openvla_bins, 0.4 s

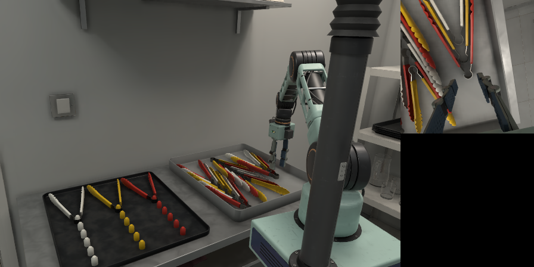R 338 130 1364, -3 95 31, 84 -14 52, 50. Base. Camera 614, 3 -95 -31

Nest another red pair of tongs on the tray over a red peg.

129 152 137 128 128 128 92 128 128 128
